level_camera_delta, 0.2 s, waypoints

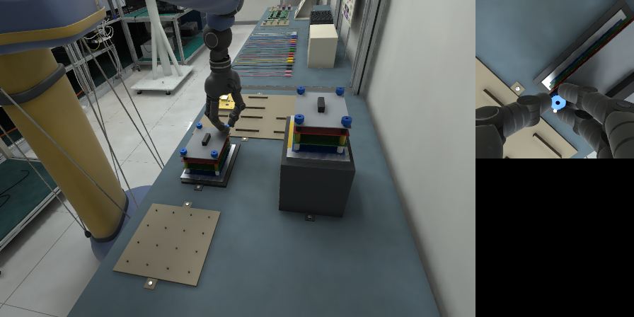R -65 433 729, 0 100 1, -85 0 -52, 6, tips 0 -15 175, 15 13 177, -15 13 178. Base. Camera 538, -4 62 78, 100 7 0

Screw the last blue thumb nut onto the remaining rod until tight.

R501499499500547499494t500507497i500495498m500493497 B500500500
